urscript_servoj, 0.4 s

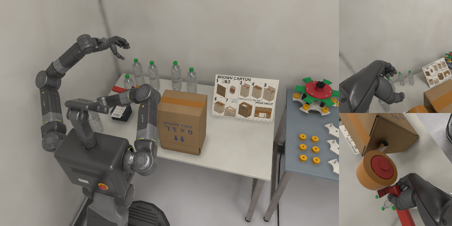R joints 110 -11 -113 90 -123 88 87, 525 93 1129, 100 8 -1, 3 -44 -90, 12, tips 26 38 123, 19 70 126, 4 60 125, -12 55 120, -27 59 109. L joints 117 31 -68 88 79 -76 65, 519 53 1426, 26 -46 -85, -95 3 -30, 57, tips 15 -11 125, 21 -83 125, 4 -83 125, -12 -84 121, -27 -86 109. Torso joints 358. Base. Camera -546 -588 2228, 64 26 -73, 30 -95 -7
servoj([1.9204, -0.1873, -1.9666, 1.5663, -2.1385, 1.5433, 1.5222]) # right
rq_move(223) # right
set_thumb([0.026, 0.038, 0.123]) # right
set_index([0.019, 0.070, 0.126]) # right
set_middle([0.004, 0.060, 0.125]) # right
set_ring([-0.012, 0.055, 0.120]) # right
set_little([-0.027, 0.059, 0.109]) # right
servoj([2.0477, 0.5496, -1.1866, 1.5344, 1.3714, -1.3320, 1.1352]) # left
rq_move(103) # left
set_thumb([0.015, -0.011, 0.125]) # left
set_index([0.021, -0.083, 0.125]) # left
set_middle([0.004, -0.083, 0.125]) # left
set_ring([-0.012, -0.084, 0.121]) # left
set_little([-0.027, -0.086, 0.109]) # left
set_torso([0.358])
set_base([0.000, 0.000, 0.0000])

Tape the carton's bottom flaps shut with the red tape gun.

servoj([1.7085, -0.2779, -1.9965, 1.4258, -2.2997, 1.7374, 1.2962]) # right
rq_move(254) # right
set_thumb([0.008, 0.060, 0.112]) # right
set_index([0.020, 0.044, 0.117]) # right
set_middle([0.005, 0.051, 0.121]) # right
set_little([-0.027, 0.058, 0.108]) # right
servoj([2.0513, 0.5477, -1.1853, 1.5311, 1.3728, -1.3337, 1.1342]) # left
set_thumb([0.015, -0.011, 0.124]) # left
set_little([-0.027, -0.085, 0.109]) # left
set_torso([0.357])
